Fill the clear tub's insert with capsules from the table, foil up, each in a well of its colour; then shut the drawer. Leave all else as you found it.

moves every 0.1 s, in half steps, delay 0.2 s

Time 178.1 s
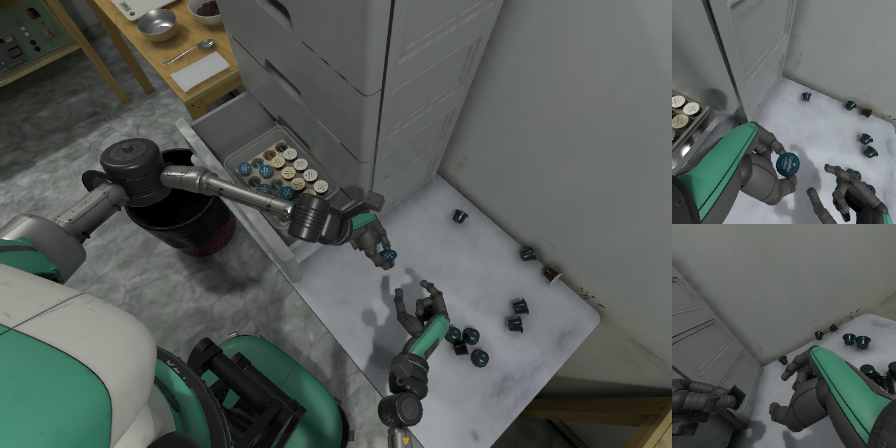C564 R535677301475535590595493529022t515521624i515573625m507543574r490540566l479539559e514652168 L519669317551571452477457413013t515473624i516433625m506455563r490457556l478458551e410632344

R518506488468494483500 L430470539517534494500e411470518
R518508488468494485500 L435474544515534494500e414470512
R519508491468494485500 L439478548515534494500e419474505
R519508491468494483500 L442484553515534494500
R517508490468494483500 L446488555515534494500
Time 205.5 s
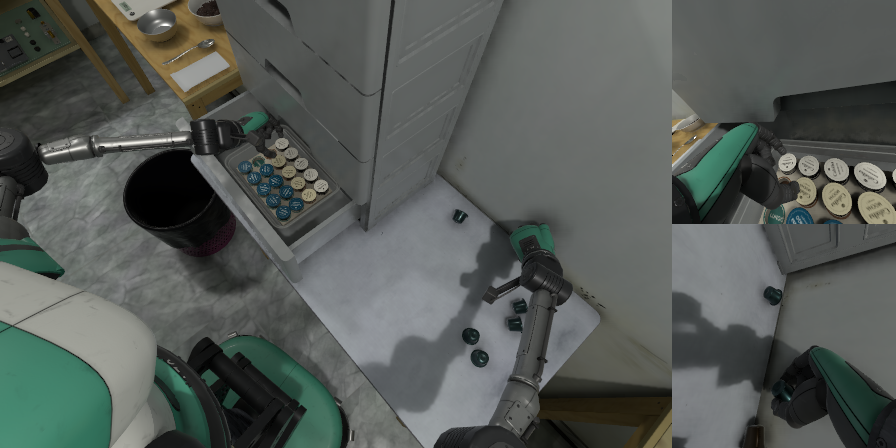C564 R608696328560579514477500597012t515528624i515566625m507545563r490541557l479541551e542633232 L457686399534594506471516405027t515482624i515424625m506456574r490459565l478461560e357623343

R430472492501492478500 L522456414496514512500
R425468490504494474500 L529454419496514512500r500501500
R422464491504494472500 L539448423496514512500
R418462493502492470500 L547446422496516514500t500502500i500499500
R416460492502492468500 L551442422496516516500t500504500i500497500e551484525
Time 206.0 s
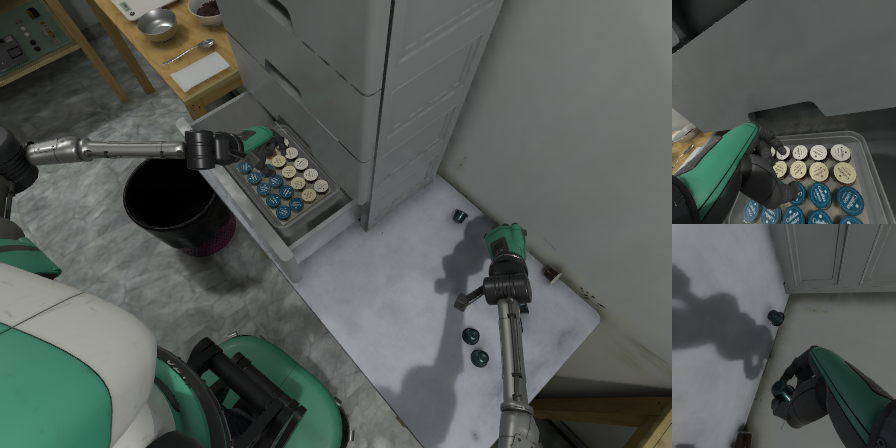C564 R593689326573566518472504596012t515528624i515566625m507545563r490543556l478542551e545631219 L462675378526597501460511409027t515482624i515424625m506456574r490460566l479461560e355620343

R416460492503494466500 L553442425496516516500
R416460492503494466500 L553442425498516514500
R417460491503492466500 L555442425496516514500
R417462491502492468500 L555442427496516514500
R418462491502494468500 L556442427496516514500e587472514
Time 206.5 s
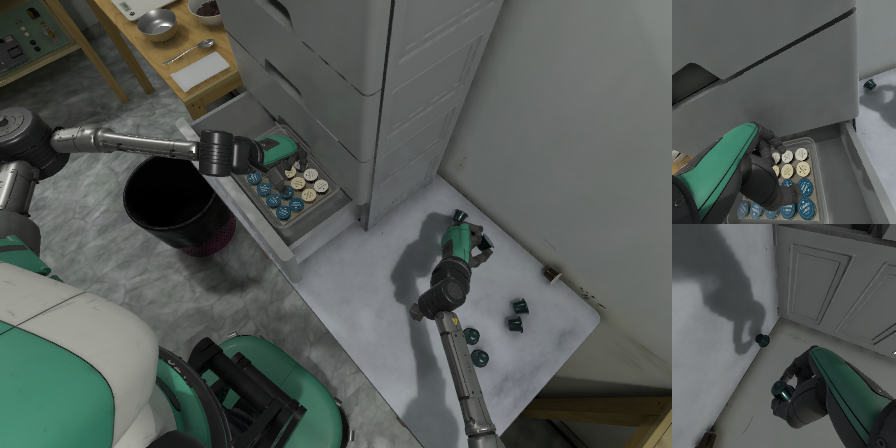C564 R571677325587542525468512594012t515528624i515566625m507545563r490543556l478542551e544636209 L476660357513599495446503416032t515486624i515421625m506456574r490460566l479461560e369617349

R418462493502494468500 L559444425496516514500
R416464492503492466500 L560444428498518514500
R418464491503492466500 L564446430498518516500
R418462491502494468500 L570448433496516516500
R418462491502494468500 L579458438496516516500e604466476
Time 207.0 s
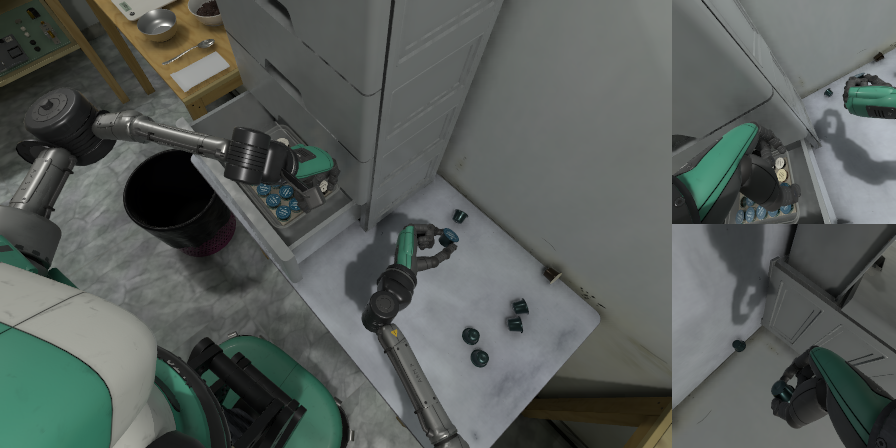C564 R549666323594513532466520592012t515528624i515566625m507545563r490543556l478542551e542640208 L491645337499600491434493425032t515486624i515421625m506456574r490460566l479461560e392611351

R420464491502494468500 L588470448496518516500e606468464
R426466492502494470500 L594484464494518513500e603478456
R434468493502494472500 L592498480494516511500e589488454
R448474495501494478500 L577510495495514509500
R460478497502496484500 L559512500497510506500
